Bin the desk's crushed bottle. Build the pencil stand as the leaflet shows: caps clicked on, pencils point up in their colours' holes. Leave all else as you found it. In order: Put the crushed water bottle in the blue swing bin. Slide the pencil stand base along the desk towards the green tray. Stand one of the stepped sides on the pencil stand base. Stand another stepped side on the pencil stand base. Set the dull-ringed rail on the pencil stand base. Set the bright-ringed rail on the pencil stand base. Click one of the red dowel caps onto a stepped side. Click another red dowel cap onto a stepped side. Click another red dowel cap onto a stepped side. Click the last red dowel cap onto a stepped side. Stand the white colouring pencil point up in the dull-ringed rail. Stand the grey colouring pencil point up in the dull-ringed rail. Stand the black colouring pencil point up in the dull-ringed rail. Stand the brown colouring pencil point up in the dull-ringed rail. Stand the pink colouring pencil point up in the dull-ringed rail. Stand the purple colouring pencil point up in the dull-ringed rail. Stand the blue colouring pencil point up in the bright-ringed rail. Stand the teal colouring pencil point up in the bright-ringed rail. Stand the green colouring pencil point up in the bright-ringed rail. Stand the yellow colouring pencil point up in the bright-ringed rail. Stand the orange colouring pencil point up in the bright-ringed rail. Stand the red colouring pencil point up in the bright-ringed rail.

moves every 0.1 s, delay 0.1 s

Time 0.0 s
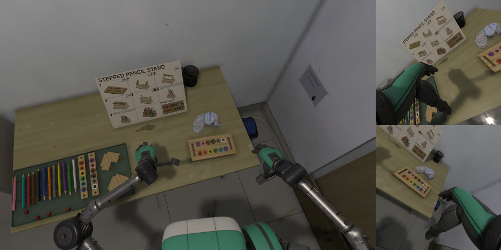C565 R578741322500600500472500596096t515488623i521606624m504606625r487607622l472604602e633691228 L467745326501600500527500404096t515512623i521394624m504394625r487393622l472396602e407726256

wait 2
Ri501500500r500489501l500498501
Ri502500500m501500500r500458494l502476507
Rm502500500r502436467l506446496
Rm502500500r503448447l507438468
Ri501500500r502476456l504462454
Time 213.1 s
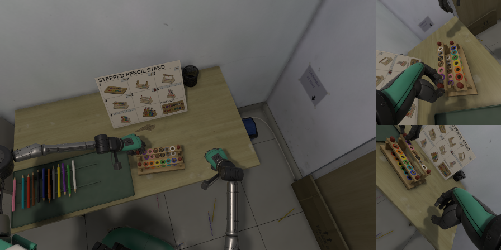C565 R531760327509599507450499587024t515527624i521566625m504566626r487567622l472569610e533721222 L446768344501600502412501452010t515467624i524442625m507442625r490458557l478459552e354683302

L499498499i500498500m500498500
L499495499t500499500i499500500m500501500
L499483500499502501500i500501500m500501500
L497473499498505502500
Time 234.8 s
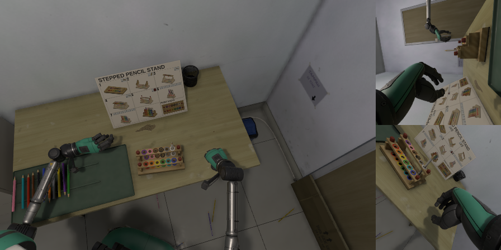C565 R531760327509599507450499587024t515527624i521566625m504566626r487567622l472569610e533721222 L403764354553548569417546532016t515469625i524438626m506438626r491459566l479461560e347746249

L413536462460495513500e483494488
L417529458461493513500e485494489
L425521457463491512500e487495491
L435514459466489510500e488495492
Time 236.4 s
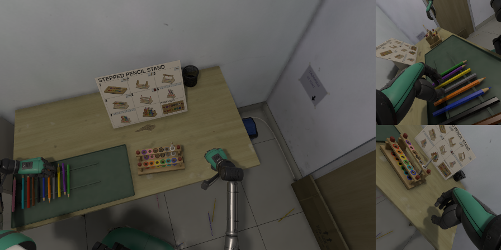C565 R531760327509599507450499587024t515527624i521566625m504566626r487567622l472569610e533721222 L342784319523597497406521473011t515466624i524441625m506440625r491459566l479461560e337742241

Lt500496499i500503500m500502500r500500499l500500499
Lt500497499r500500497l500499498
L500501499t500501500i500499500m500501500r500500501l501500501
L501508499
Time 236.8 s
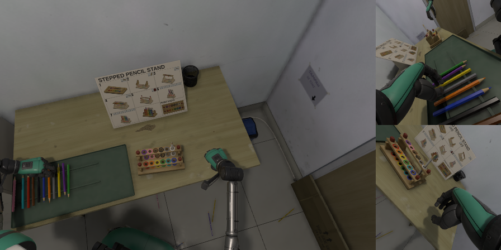C565 R531760327509599507450499587024t515527624i521566625m504566626r487567622l472569610e533721222 L342784319523597497406521473004t515462623i523444625m506442625r490460564l479460558e337742241

L502517499500501499500r500500502l500500502
L501516499
L500510500t500503500i500498500m500498500
L500505500
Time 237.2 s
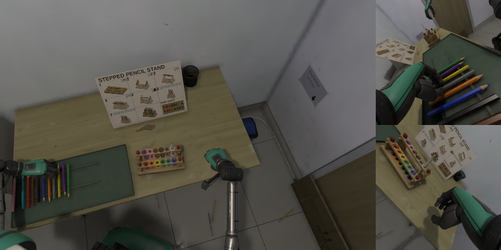C565 R531760327509599507450499587024t515527624i521566625m504566626r487567622l472569610e533721222 L343790319523597497406522474009t515465624i523442625m506441625r490460566l478461560e337742241

L499503500
L499503500
L500503500
L500504500
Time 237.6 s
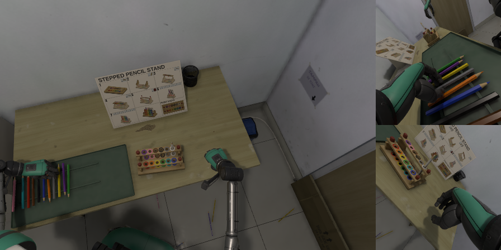C565 R531760327509599507450499587024t515527624i521566625m504566626r487567622l472569610e533721222 L342791319523597497406522474012t515467624i523440625m506440625r490460566l478461560e337742241

L500504500
hold
hold
Lt500499500i500501500m500502500
Lt500497500i500503500m500505500
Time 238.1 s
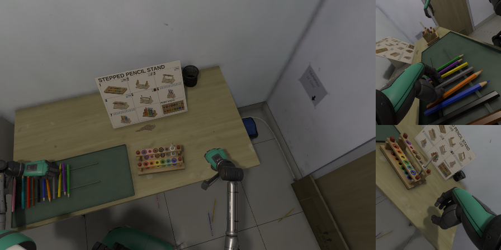C565 R531760327509599507450499587024t515527624i521566625m504566626r487567622l472569610e533721222 L342792319523597497406522474012t515467624i523440625m506440625r490460566l478461560e337742242

hold
Lt500497500i500504500m500502500
Lt500502500i500502500m500499499
Lt500497499i500501500m500503499l501500499
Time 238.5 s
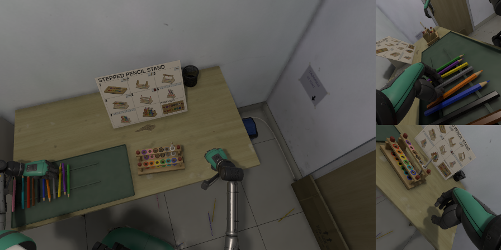C565 R531760327509599507450499587024t515527624i521566625m504566626r487567622l472569610e533721222 L342792319523597497406522474009t515466624i524443625m506442626r490460566l478461560e337742242

Lt500494498i500501499r500500497l501500498
Lm500504499l501500497
Lr500500497
Li499502499r500500497l500500498
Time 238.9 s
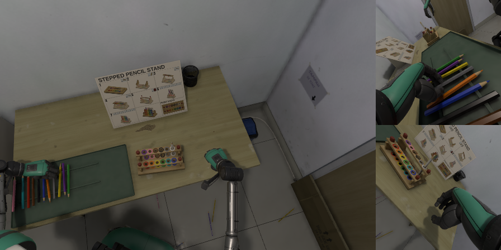C565 R531760327509599507450499587024t515527624i521566625m504566626r487567622l472569610e533721222 L342792319523597497406522474007t515465624i524443625m507443625r490460563l479460557e337742242

Lr500500497l500500498
L501498500t501495499i499503499m499504498l500500498
L502485500t501493498r500499497l500499498
L505469500502500500500l500499498
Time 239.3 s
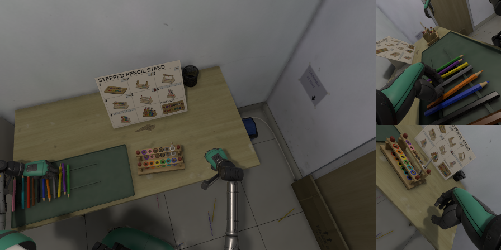C565 R531760327509599507450499587024t515527624i521566625m504566626r487567622l472569610e533721222 L343790319523597497406522474006t516465624i523443625m506444625r490460560l479460554e337742241

L521459503507501501500r500499498l500499498e496499486
L540457506513503501500r500499498l500499498
L553461508517504501500
L558465510519504501500
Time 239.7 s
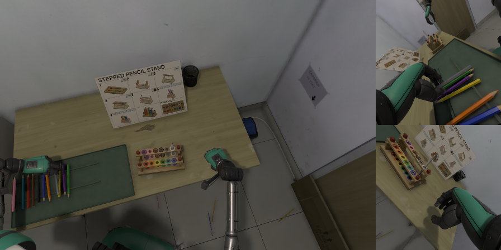C565 R531760327509599507450499587024t515527624i521566625m504566626r487567622l472569610e533721222 L354775321522597509405523479006t516464624i523443625m506444625r490459558l478459552e337743236

L561469511520504501500t500494498m500504498r499499499l500500499
L561471511520504501500e523512494
L561474511520504501500e525511496
L562476511521504501500e524510497
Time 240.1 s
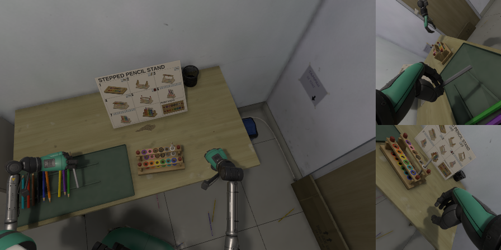C565 R531760327509599507450499587024t515527624i521566625m504566626r487567622l472569610e533721222 L382760327520590538403525493006t516464623i523443625m506444625r490458557l478459551e348748232

L563478511522504501500
L564481511522504501500
L564481512522504501500e514504505
L564482512522505501500e509503509
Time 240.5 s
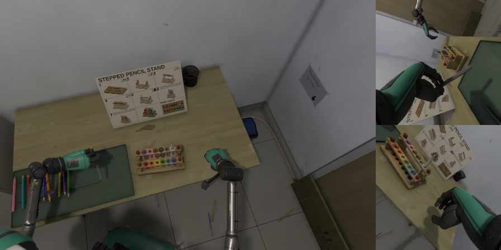C565 R531760327509599507450499587024t515527624i521566625m504566626r487567622l472569610e533721222 L406752332521577560403523504006t516464623i523443625m506444625r490458556l478459551e355751232

L563483512522505501500e514503512
L563484513521504501500e511502518
L564485513522504501500e514501521
L564489513522504502500e516501523
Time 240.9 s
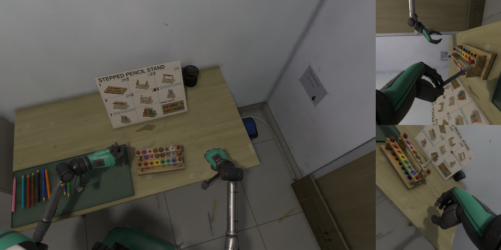C565 R531760327509599507450499587024t515527624i521566625m504566626r487567622l472569610e533721222 L436742339524553582403517518006t516464623i523443625m506444625r490458556l478459551e361752240

L565492514522505502500e518499526
L566495514522505502500e518497530
L566499515523505502500e520495531
L563502515522504502500e525494529
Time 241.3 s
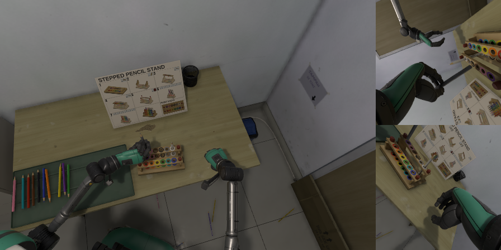C565 R531760327509599507450499587024t515527624i521566625m504566626r487567622l472569610e533721222 L464738344528525593404507528006t516464623i523443625m506444625r490458556l478459551e370751251

L548509512517503501500e523495519
L531516507511502501500e514497511
L514517504506502501500t499494498r500499499e504498506
L503513502502501501500e498499504
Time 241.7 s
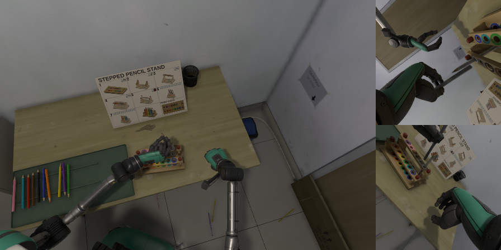C565 R531760327509599507450499587024t515527624i521566625m504566626r487567622l472569610e533721222 L479741348531509595405501531006t516464623i523443625m506444625r490458556l478459551e377750256

L499508501
L499505500
hold
hold
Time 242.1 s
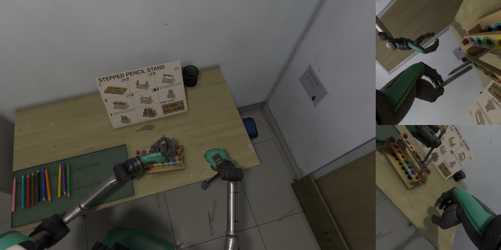C565 R531760327509599507450499587024t515527624i521566625m504566626r487567622l472569610e533721222 L479744348531508595405500531006t515464623i523443625m506444625r490457556l478459551e377750257

L500500500
hold
L500500500
L499503500499500502500
L498506499497500503500
L498508499498500503500
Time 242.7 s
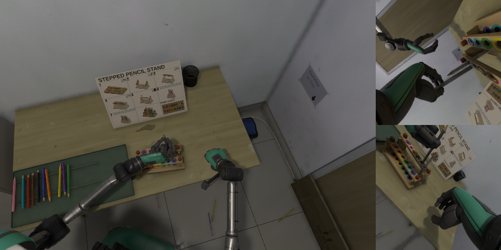C565 R531760327509599507450499587024t515527624i521566625m504566626r487567622l472569610e533721222 L479745348531511594405499532006t515464623i523443625m506444625r490457556l478459551e377750257

L499508500
L500506500
L500503500
hold
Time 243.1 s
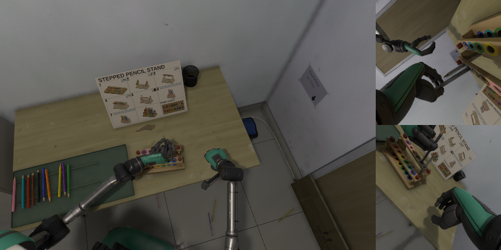C565 R531760327509599507450499587024t515527624i521566625m504566626r487567622l472569610e533721222 L479748348531511594405497532006t515464623i523443625m506444625r490457556l478459551e377750257

hold
hold
L500512500
L500525499
L500532499
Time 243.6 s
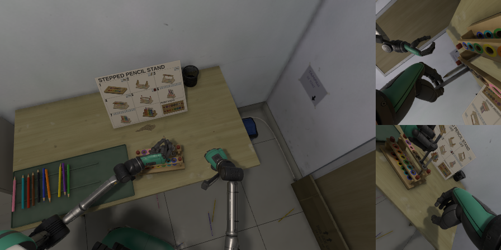C565 R531760327509599507450499587024t515527624i521566625m504566626r487567622l472569610e533721222 L479752348531511594405497531006t515464623i523443625m506444625r490457556l478459551e376750257

L500530499
L499521500
L499512500
L500506500
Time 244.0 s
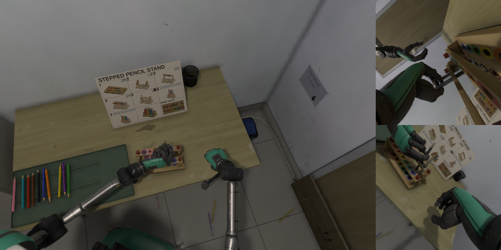C565 R531760327509599507450499587024t515527624i521566625m504566626r487567622l472569610e533721222 L479762348531511594405497531006t515464623i523443625m506444625r490457556l478459551e375750258

hold
hold
L500500500499500500500
hold
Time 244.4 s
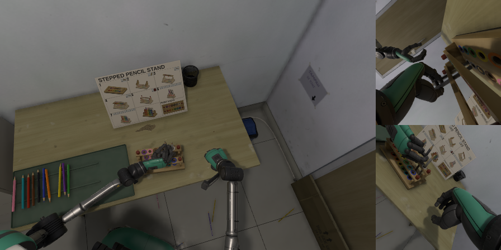C565 R531760327509599507450499587024t515527624i521566625m504566626r487567622l472569610e533721222 L479763348531511594405497531006t515464623i523443625m506444625r490457556l478459551e374749258

hold
L500502499
L500505499
L500508500
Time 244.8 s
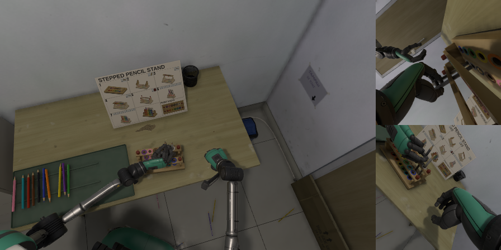C565 R531760327509599507450499587024t515527624i521566625m504566626r487567622l472569610e533721222 L479765347531512594405498531006t515464623i523443625m506444625r490457556l478459551e374749258

L500509500
L500507500
hold
L500500500
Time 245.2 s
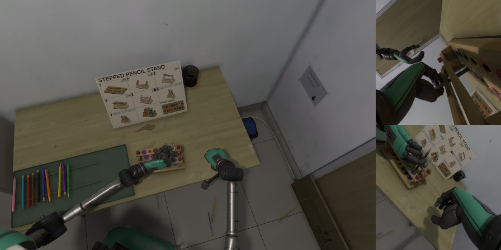C565 R531760327509599507450499587024t515527624i521566625m504566626r487567622l472569610e533721222 L479767348531512594405498531006t515464623i523443625m506444625r490457556l478459551e374749259

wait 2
Lt500497499i500502499m500502499
L500500499t499500500i500501500m500501500
Lt500501500i500499500m500499500
Lt500501500i500498500m500498500
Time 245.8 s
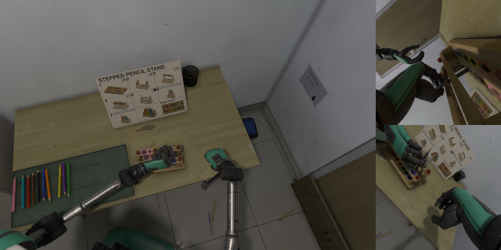C565 R531760327509599507450499587024t515527624i521566625m504566626r487567622l472569610e533721222 L479768347531512594405498531007t515466624i523443625m506444625r490457556l478459551e374749259

Lt500501500i500498500
hold
Li500499500m500498500r500501501l500500501
Li500498500m500497500r500502503l501501504
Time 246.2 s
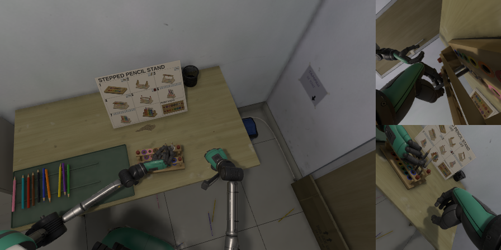C565 R531760327509599507450499587024t515527624i521566625m504566626r487567622l472569610e533721222 L479768347531512594405498531010t515467624i523441625m506442625r490457556l478459551e374749259

L498497495t500501500m500497500r500503504l500501503
L496491486r500501506l501502505
L492479478t500499500m500501500r500501507l501501506
L487464477498500500500t501494499i500502500m500504499r500500504l501501503
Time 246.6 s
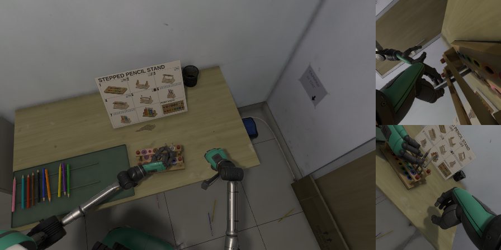C565 R531760327509599506450499587024t515527624i521566625m504566626r487567622l472569610e533721222 L478765344531512594405498532013t515467624i523439625m506439625r490460561l478460556e374750256

L473467480494499500500t500501500i500499500m500499500r500500503l501500503
L452486485487497499500t500497500i500501500m500501500r500500501l501500500
L438503488482495498500t500503501i500500501m500499501l500500501e463499473
L434509489480495498500t500498500i500501500m500502500
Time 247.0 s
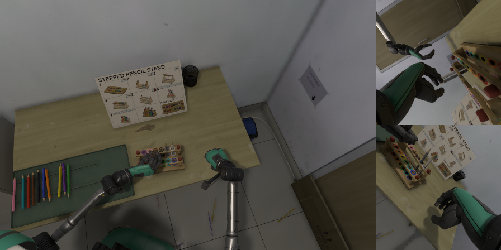C565 R531760327509599507450499586024t515527624i521566625m504566626r487567622l472569610e533721222 L459757335528527592404504528010t515465624i523440625m506440625r490460565l479461559e364753239

L434511489480495498500t500502500m500499500r500500501
L434511490480496497500t500501501m500499500
L435511490480496497500e453481485
L434511491480495498500e455478487
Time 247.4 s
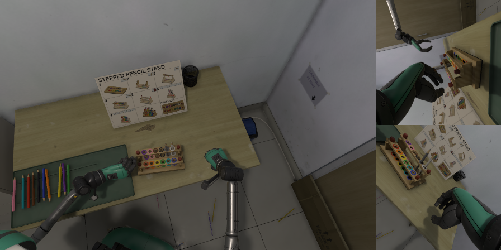C565 R531760327509599507450499587024t515527624i521566625m504566626r487567622l472569610e533721222 L435762331525549584403513521011t515466624i523440625m506440625r490460566l478461559e350749233

L434512491480495499500
L434512491480495498500
L434511491480495498500
L433512492480495498500
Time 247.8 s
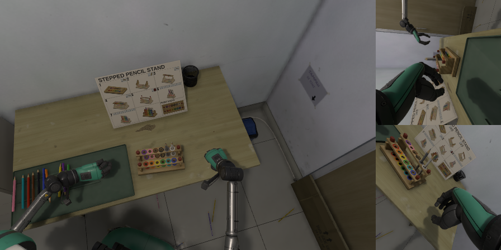C565 R531760327509599507450499587024t515527624i521566625m504566626r487567622l472569610e533721222 L403768326521572566403521509011t515466625i523440625m506440625r490460566l478461560e330737226

L433512492479495498500
L433512492479495498500
L432513493480495498500
L432513493480495498500
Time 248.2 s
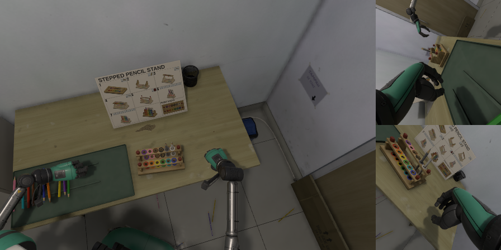C565 R531760327509599507450499587024t515527624i521566625m504566626r487567622l472569610e533721222 L376773322520587544403525496011t515466625i523440625m506440625r490460566l478461560e322730222

L432513493479495498500
L432512493479495499500
L431512493480495499500
L431513493480495498500e489488523
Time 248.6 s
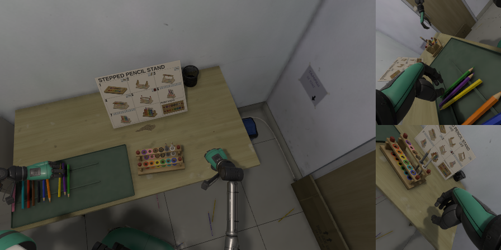C565 R531760327509599507450499587024t515527624i521566625m504566626r487567622l472569610e533721222 L348779317521596519404524483011t515466625i523440625m506440625r490460566l478461560e317723226

L439512494482496498500e491489525
L453508496486496499500e493490523
L468505498490497500500e495492517
L481503498494498501500
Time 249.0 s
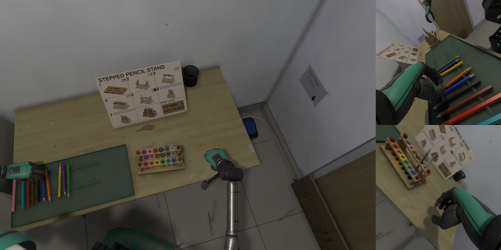C565 R531760327509599507450499587024t515527624i521566625m504566626r487567622l472569610e533721222 L329783315523597501406523474011t515466625i523440625m506440625r490460566l478461560e315721234

L490502499497499501500
L495501500
L498500500499500500500
hold
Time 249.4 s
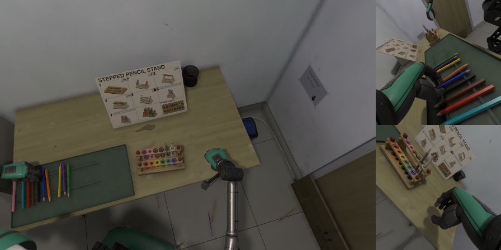C565 R531760327509599507450499587024t515527624i521566625m504566626r487567622l472569610e533721222 L325784314523597497406521472011t515466625i523440625m506440625r490460566l478461560e314719237

hold
L500500500
hold
L499506500t500499499i500501500m500502500
L498517500501499500500
L498520500501498500500t500499500m500501500
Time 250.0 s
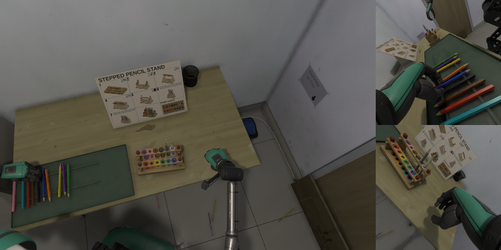C565 R531760327509599507450499587024t515527624i521566625m504566626r487567622l472569610e533721222 L325785314523597497406521472010t515466624i523441625m506440625r490460566l478461560e314720238

L499514500
L500507500t500501500i500499500m500498500
L500504500
L500503500m500499500
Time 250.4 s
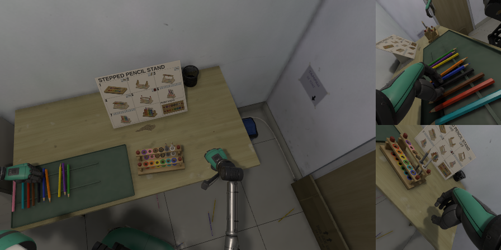C565 R531760327509599507450499587024t515527624i521566625m504566626r487567622l472569610e533721222 L324791314523597498407521471009t515465625i523441625m506441625r490460566l478461560e315721239

L500503500t500501500
L500503500
hold
hold
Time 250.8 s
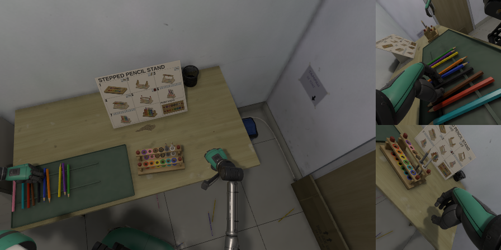C565 R531760327509599507450499587024t515527624i521566625m504566626r487567622l472569610e533721222 L324792314523597498407521471011t515466624i523440625m506440625r490460566l478461560e316722239

Lt500498500i500501500m500502500
Lt500496500i500503500m500505500
hold
Lt500501500i500504500m500500499
Lt500498499i500500499m500501499
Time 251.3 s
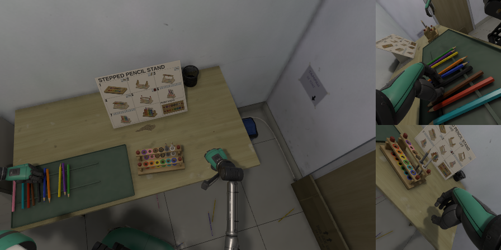C565 R531760327509599507450499587024t515527624i521566625m504566626r487567622l472569610e533721222 L324792314523597498407521471007t515465625i523442625m506442626r490460566l478461560e316722239

Lt500494498i500501499m500503498r500500497l501500498
hold
Lt500495499m500503499r500500497l501500497
Lr500500497
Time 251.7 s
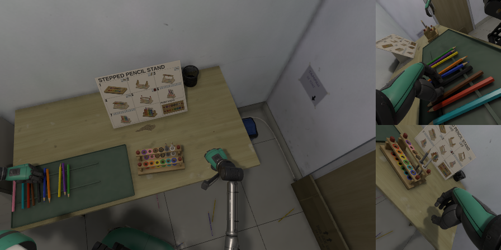C565 R531760327509599507450499587024t515527624i521566625m504566626r487567622l472569610e533721222 L324792314523597498407521471007t515463624i524442625m507442625r490460563l479461557e316722239

Lr500500497l500500498
Ll500499498
L501497500t500494499i499503500m499504499r500499498l500499498
L502484500t501493498i499503499r500499498l500499498
L507469501502500500500i499504499m500505498r500499497l500499498
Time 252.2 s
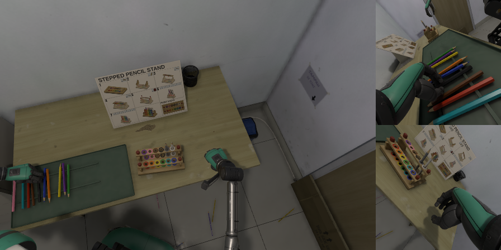C565 R531760327509599507450499587024t515527624i521566625m504566626r487567622l472569610e533721222 L325791314523597498407521471006t515463624i524442625m506443625r490459560l479460554e315721238

L523460504507502500500t501492498m500505498l500499498
L541459507512504500500r500499498l500499498e501502477
L553463509516505500500e506508478
L557467510518505500500e508510482
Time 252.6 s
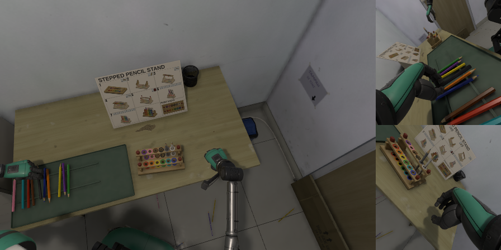C565 R531760326509599507450499587024t515527624i521566625m504566626r487567622l472569610e533721222 L336775317522597509406524477006t516463624i523442625m506443625r490459557l478459552e315721229

L559470511518505500500t500492497r500499499l500500499e508510488
L560473511518505500500
L561476511519506499500
L562477511520506499500
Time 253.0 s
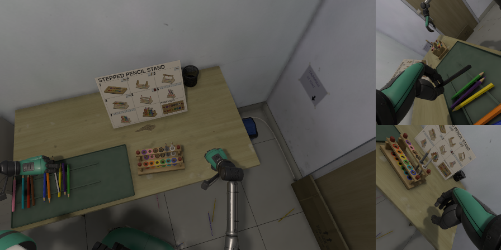C565 R531760327509599507450499587024t515527624i521566625m504566626r487567622l472569610e533721222 L361763322522592533404527491006t516463624i523442625m506443625r490458557l478459551e318724226

L562479512520506499500
L562481512520506500500
L562483513520506500500
L563484513520506500500e512514520
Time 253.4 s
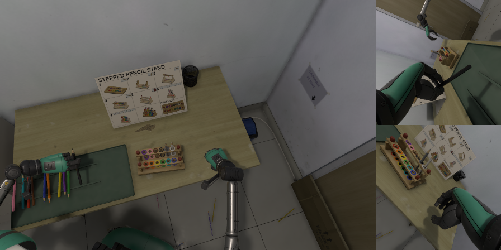C565 R531760327509599507450499587024t515527624i521566625m504566626r487567622l472569610e533721222 L384755327526581552404527504006t516463624i523442625m506443625r490458556l478459551e320727228

L563484513521506500500e515515524
L563483513521506500500e517516528
L562485513520506500500
L562486513520506500500
